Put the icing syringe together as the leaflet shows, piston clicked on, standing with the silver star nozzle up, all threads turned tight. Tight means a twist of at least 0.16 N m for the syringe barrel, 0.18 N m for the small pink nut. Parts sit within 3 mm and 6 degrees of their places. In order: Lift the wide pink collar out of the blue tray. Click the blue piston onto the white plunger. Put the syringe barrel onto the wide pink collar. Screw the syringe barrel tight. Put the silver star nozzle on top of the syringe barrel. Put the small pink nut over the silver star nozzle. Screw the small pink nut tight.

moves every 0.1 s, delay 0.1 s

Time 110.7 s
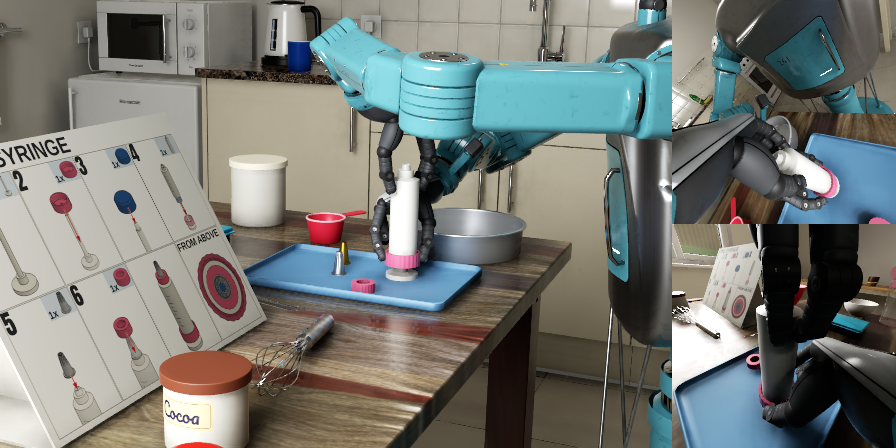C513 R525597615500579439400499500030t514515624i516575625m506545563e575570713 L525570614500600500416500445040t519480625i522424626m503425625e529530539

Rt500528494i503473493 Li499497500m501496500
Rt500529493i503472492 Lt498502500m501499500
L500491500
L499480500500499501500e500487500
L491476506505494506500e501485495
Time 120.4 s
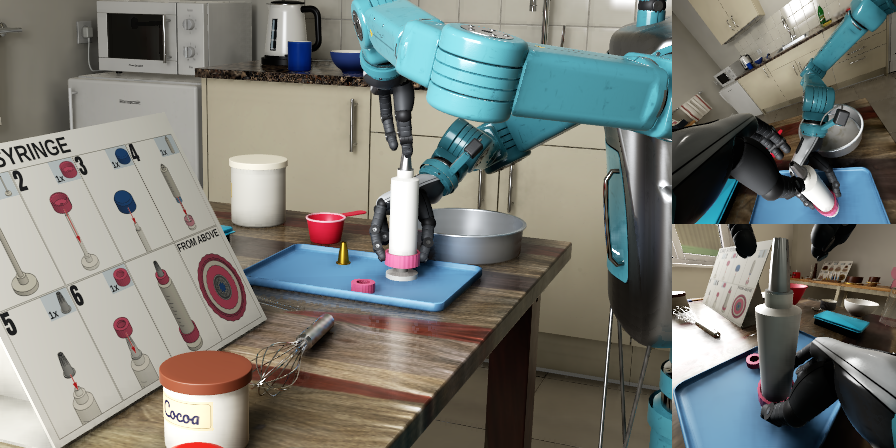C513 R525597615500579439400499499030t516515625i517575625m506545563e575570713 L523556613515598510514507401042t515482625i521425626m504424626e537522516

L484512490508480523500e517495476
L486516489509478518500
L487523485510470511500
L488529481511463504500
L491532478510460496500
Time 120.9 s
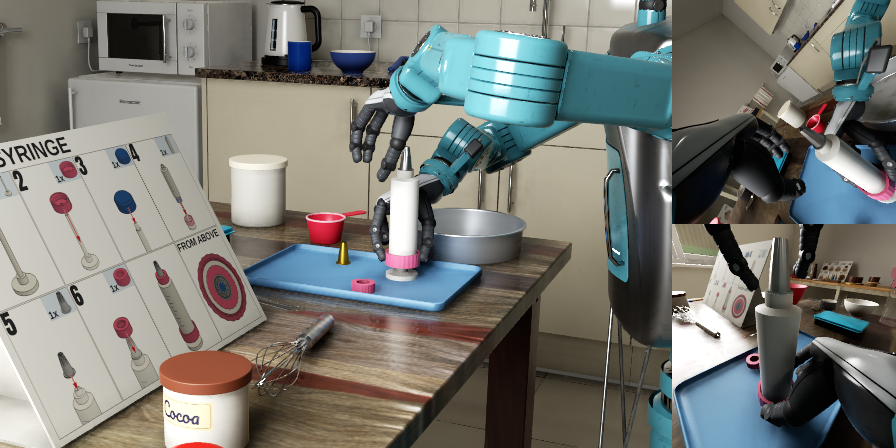C513 R525597615500579439400499499030t517515625i517575625m506545563e575570713 L512565606471594519552532421044t515483624i521424626m505423626e545528504

L495535476506462489500
L497537476501467485500
L498536477497474484500e494509509
L499530481497484488500
L500521486498492494500
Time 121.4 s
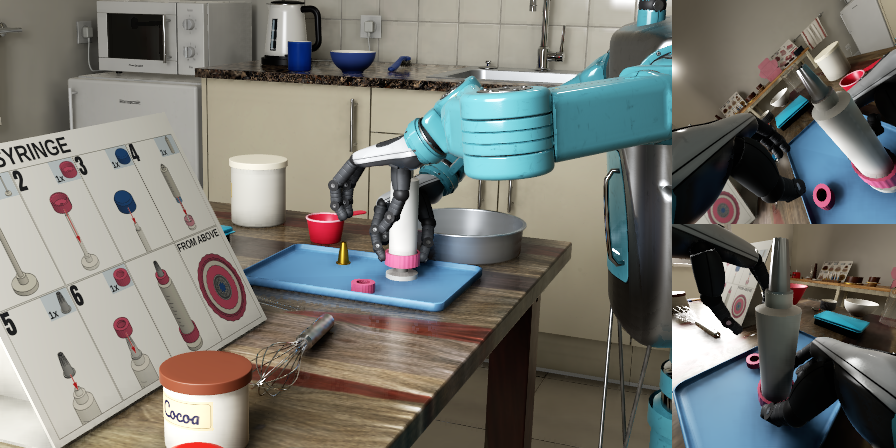C513 R525597615500579439400499499030t517515625i517575625m506545563e575570713 L510583594482598510591520464044t515483624i521424626m505423626e543537506

L500511492
hold
hold
hold
hold
L499511504498500496500
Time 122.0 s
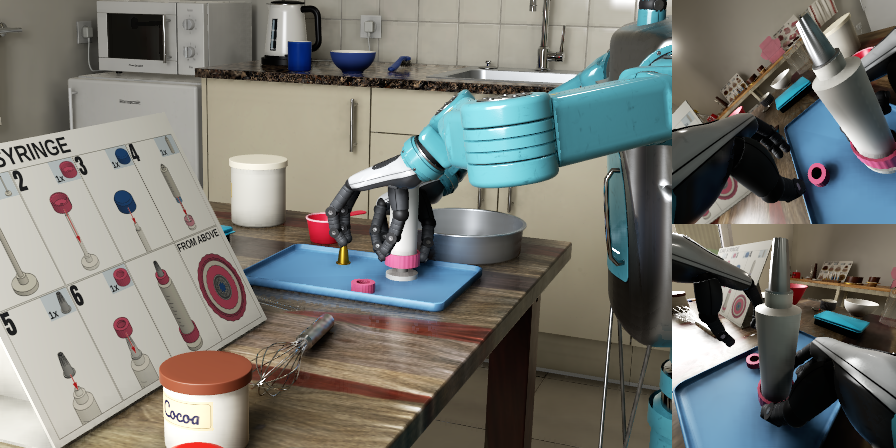C513 R525597615500579439400499499030t517515625i517575625m506545563e575570713 L511587591485599508593517468044t515483624i521424626m505423626e544538505

L499522509496501492500
L498529511495501490500
L498530510494500490500
L499526506496500493500e492506514
L500521502
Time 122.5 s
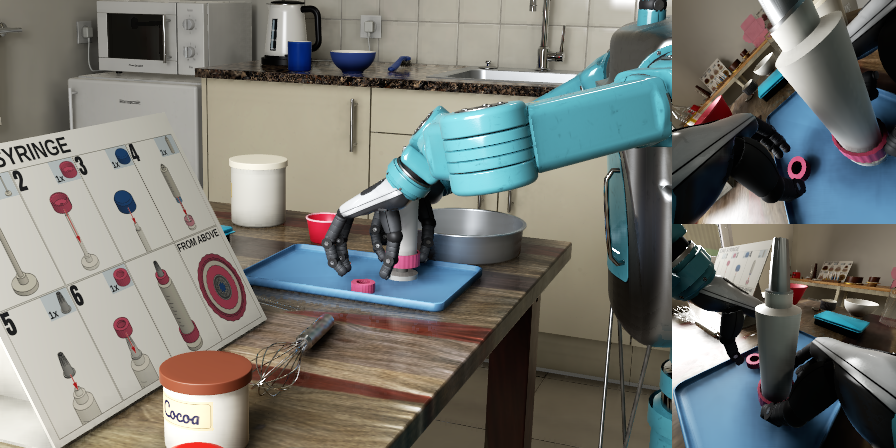C513 R525597615500579439400499499030t517515625i517575625m506545563e575570713 L511600595500600500594500466044t515483624i521424626m505423626e539542514

L500512500
hold
hold
Lt500496500i500503500m500503500
Lt500491500i500509500m500509500
L500501500t500497500i500502500m500501500
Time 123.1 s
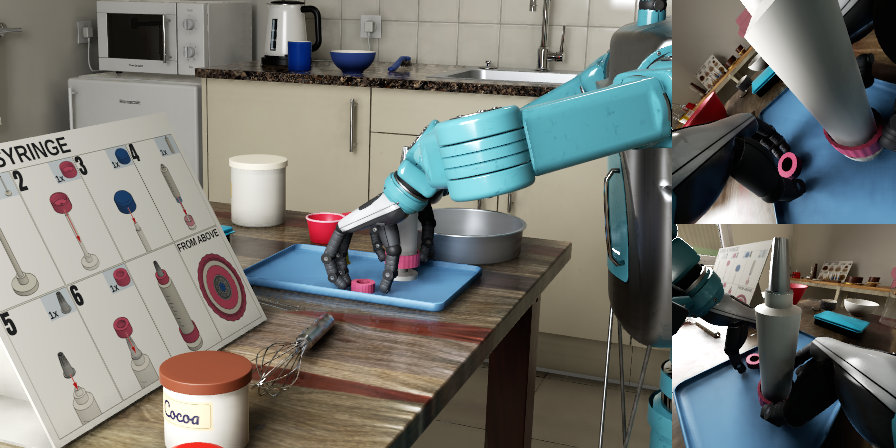C513 R525597615500579439400499499030t517515625i517575625m506545563e575570713 L511603595500600500594500466041t515481624i521426626m505425625e539543514

Lt500492499i500505499m500502499
Lt501488497i500508498m500504498
Rt500528494 Lt501486497i500509498
hold
Lt500495499i500505499m500502500
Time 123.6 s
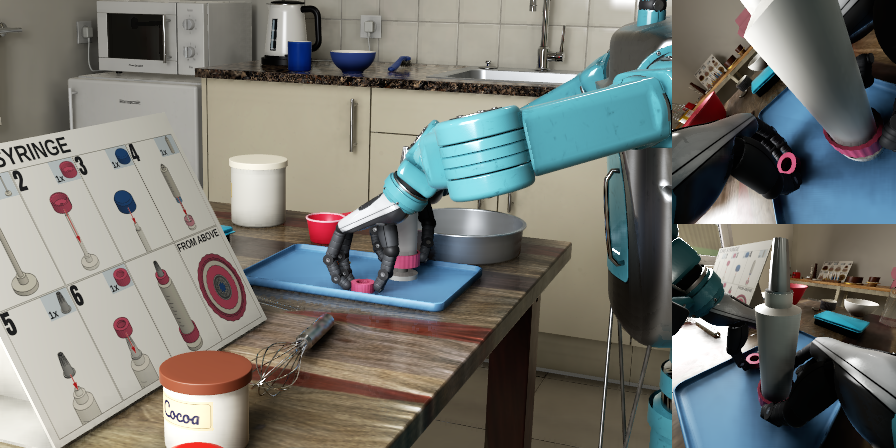C513 R525597615500579439400499499030t517515625i517575625m506545563e575570713 L511603595500600500594500466027t515473623i521431625m505430624e539543514

hold
L500494500
L500484501t500494499
L502469503500496500500
L505457507500491500500e491478511
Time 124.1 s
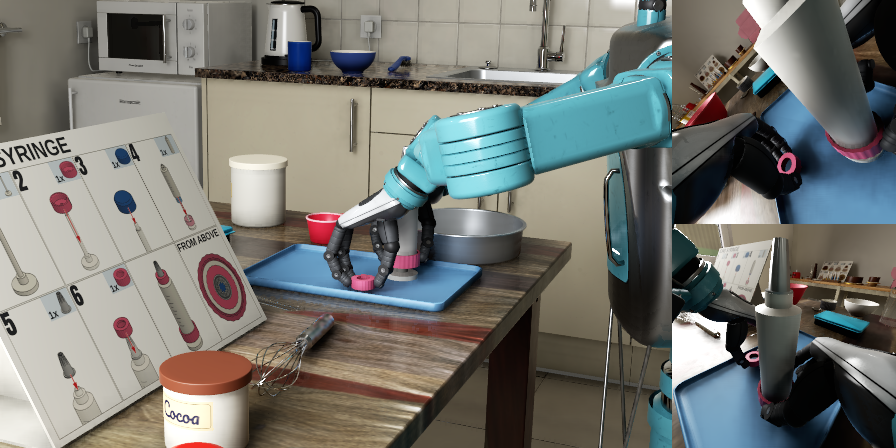C513 R525597615500579439400499499030t516515625i517575625m506545563e575570713 L511598595500600500594500467028t515474624i521432625m505430625e539540514

L507449510500482500500e486473523
L508445511500472500500t501491498i499506499m500503499e483471536
L508444511499465500500t501490498i499507499e483461546
L508443512499461500500t502489497m500504499e488445550
L508443513499460500500i500508498e499429550
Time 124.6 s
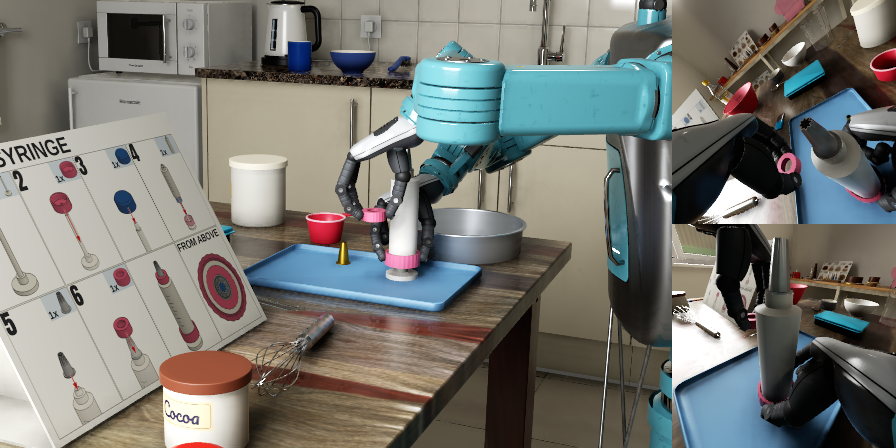C513 R525597615500579439400499499030t516515625i517575625m506545563e575570713 L515572600500600500600500510027t515473624i521432625m504431625e531521532

Re500501499 L509443513499459500500t501489497m500504499e511425550
L514453518499464500500e519433549
L521472527500472500500e523447552
L521492529500482500500e521464546
L515505522500491500500e515480533
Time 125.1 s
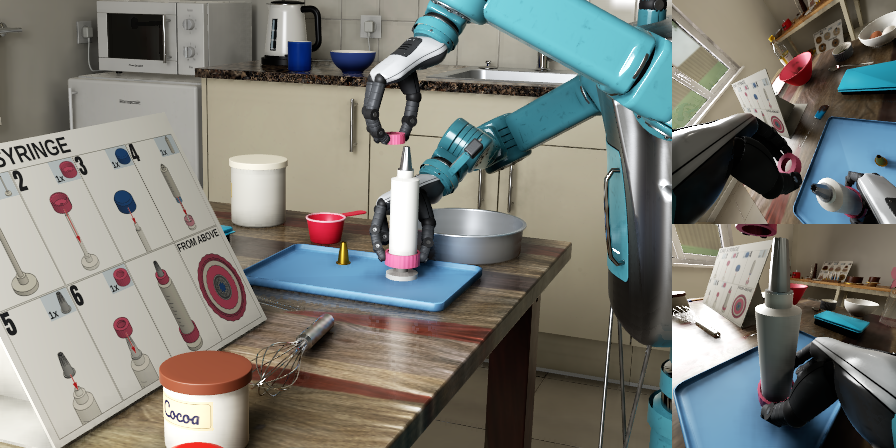C513 R525597615500579439400499499030t516515625i517575625m506545563e575570713 L522550610500600500576501565027t515473624i521432625m504431625e540491557

L508508512500497500500e508491518
L504505504
Lt500493499i500505499m500503500
hold
hold
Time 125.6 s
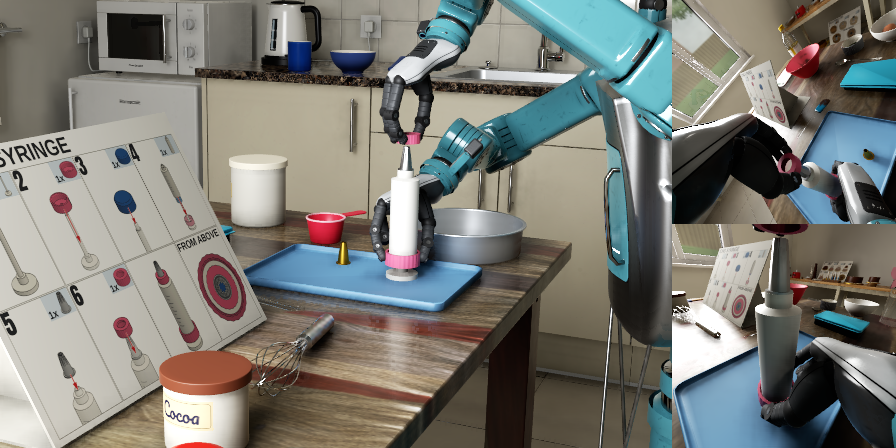C513 R525597615500579439400499499030t516515625i517575625m506545563e575570713 L526552615499600499573501569027t515474624i521432625m504431625e542489562

hold
L498506499e500500499
L497512499e501499501
L498517500e502498503
L499519500e500501504
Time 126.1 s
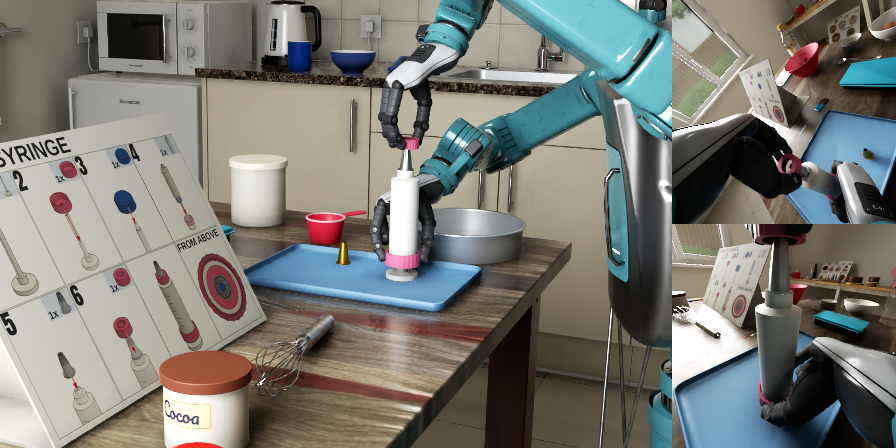C513 R525597615500579439400499499030t516515625i517575625m506545563e575570713 L525554614500600499573501569027t515474624i521432625m504431625e543489562

L500517500e498504503
L500514500e497505502
L500510500
L500507500
L500504500
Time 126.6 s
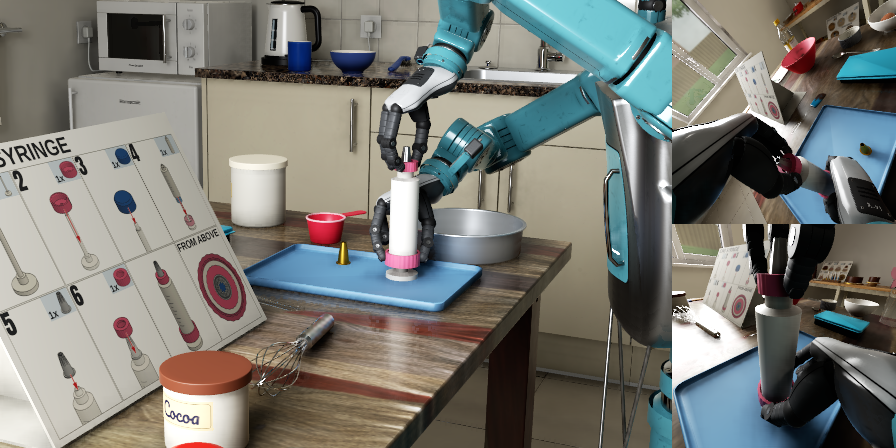C513 R525597615500579439400499499030t516515625i517575625m506545563e575570713 L525562614500600499573501568027t515474624i521432625m504431625e542491564

hold
Lt501490498i499506499m500503499
Lt502489497i499507498
Lt502488497i499508498m500504498
L500502500500506499500t502486497i499509498
L500502500500518499500m500505499
L500502500500534499500
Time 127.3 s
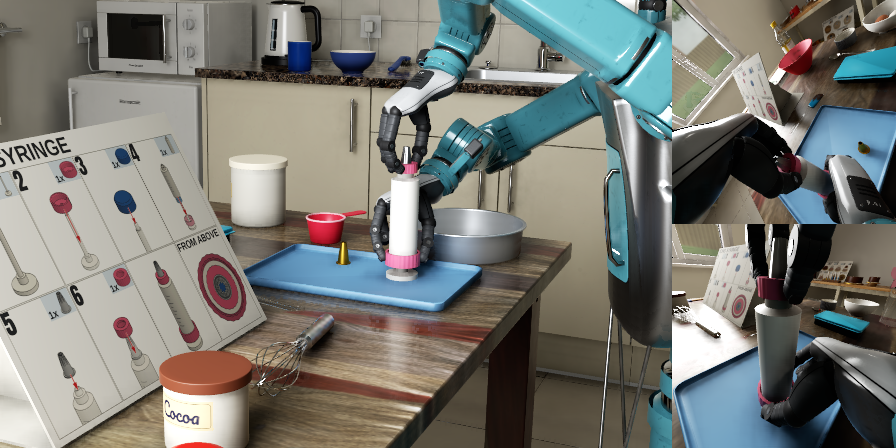C513 R525597615500579439400499499030t516515625i517575625m506545563e575570713 L525563614500600499580501560026t516473624i520432625m504432625e541491562

L501502500500549500500e498497460
L501502499500558499500
L502502499500562499500t499486496
L501502499500562499500e499518439
L501502499500561500500
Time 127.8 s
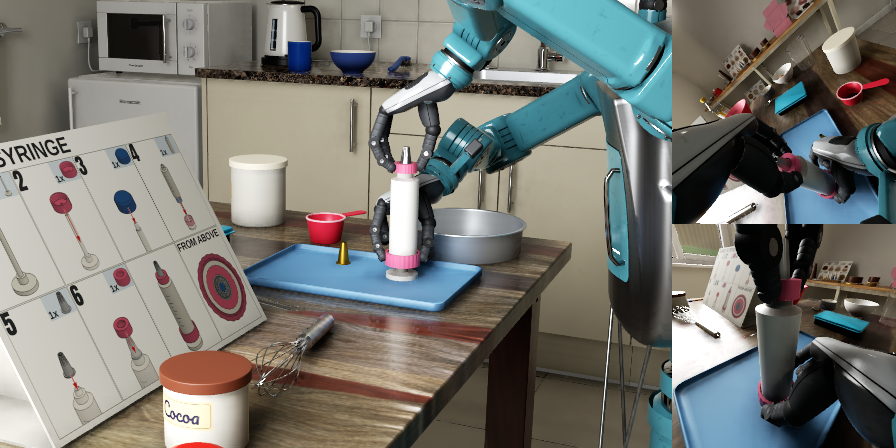C513 R525597615500579439400499500030t516515625i517575625m506545563e575570713 L526563614500600499595499468026t516473624i520432625m504432625e540494537

L501502498500557500500e506518452
L500502498500550500500
L500502499500545500500
L500502499500543499500e498519485
L499502499500542499500
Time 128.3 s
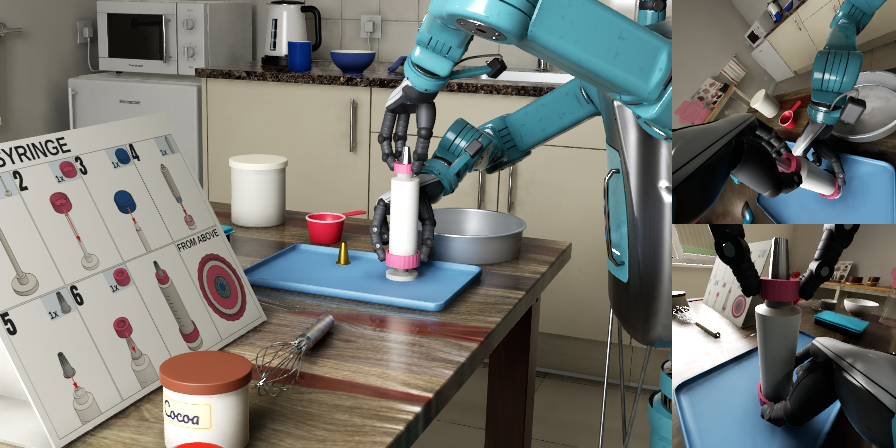C513 R525597615500579439400499500030t516515625i517575625m506545563e575570713 L526563614499600498535499406026t516473624i520432625m504432625e541503520

L499502499500541499500
L499502499500544500500e487528507
L499502499500549500500
L499502499499554499500t498486496m501504498
L499502499499558499500e482521540
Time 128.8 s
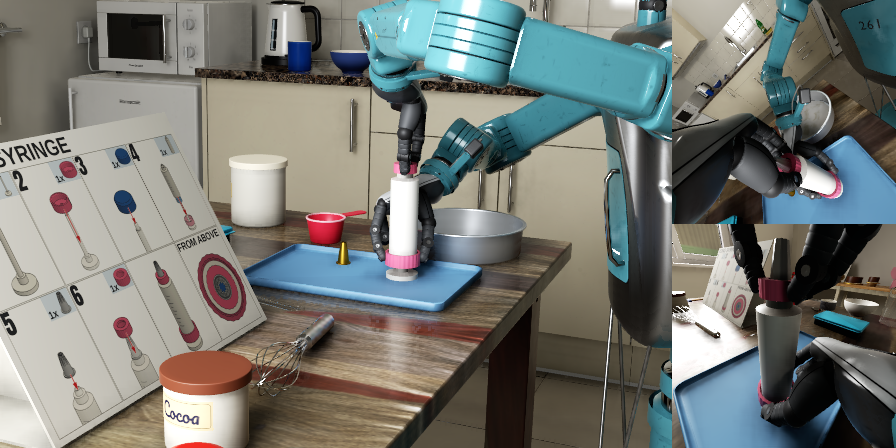C513 R525597615500579439400499500030t516515625i517575625m506545563e575570713 L526563613498600499456498410026t516473624i520432625m504432625e534517526

L499502500499561499500
L498502500499562500500e488508556
L498502500499559499500
L499501500499548500500
L500501500499534500500t500491498i500506498m500503499
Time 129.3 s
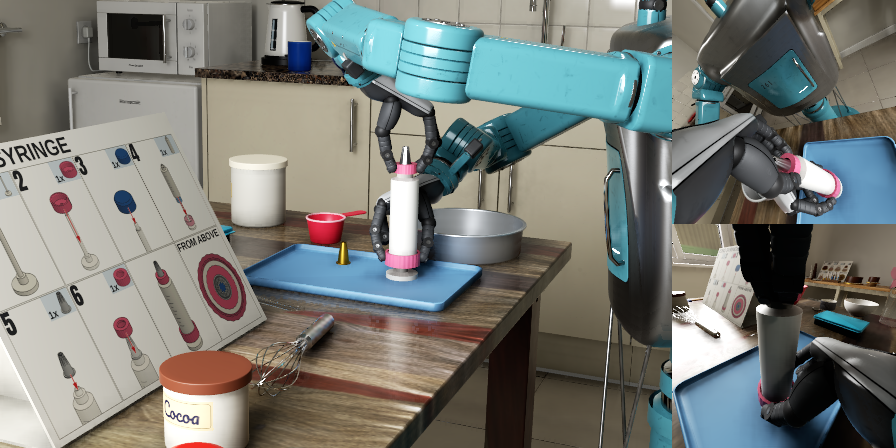C513 R525597615500579439400499500030t516515625i517575625m506545563e575570713 L525563613499600500401499489026t514473624i520432625m505431625e529521551

L500502500499518500500t500498500i500501500m500501500
Lt500501500i500499500m500499500
Lt500501500i500498500m500498500
L499501500t500501500i500498500m500497500
Lt500502500i500497500m500497500
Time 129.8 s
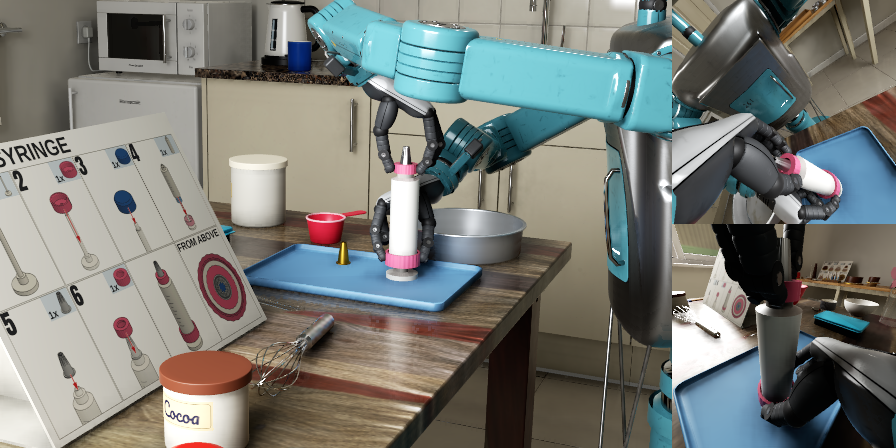C513 R525597615500579439400499499030t516515625i517575625m506545563e575570713 L525563613499600500400499505031t515476624i520430625m504429625e529522555

L500500500500497500500t500508500i500493500m500493500e500496498
L500500500501486500500t500507500m500495500e500496487
L499500500501471500500
L499500499501455500500
L500500499501444500500i501500500e506496447
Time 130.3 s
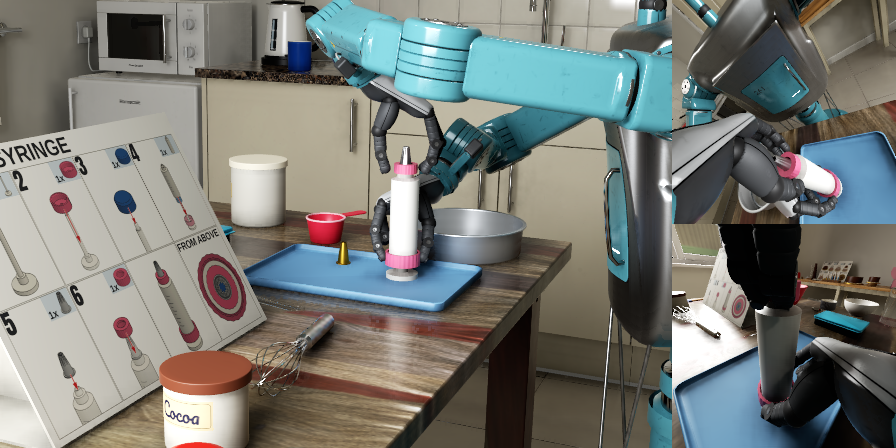C513 R525597615500579439400499499030t516515625i517575625m506545563e575570713 L525564613498600500403498477044t515482624i520424625m504423625e529521550

L500499499501440500500
L500499500501440500500e516486447
L500499500501442500500
L500499500502445500500e519473468
L501499501502451500500e519465478
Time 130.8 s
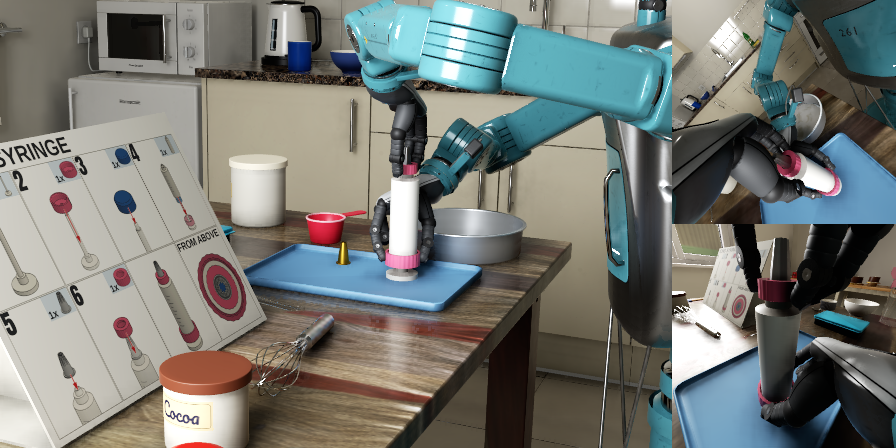C513 R525597615500579439400499499030t516515625i517575625m506545563e575570713 L525563613498600498471498404044t515483624i521424625m504423625e535516525

L501500501502457500500
L501499501501460500500e516462499
L501500500501461500500
L500500500501461500500e508475512
L501500500501460500500e497495513
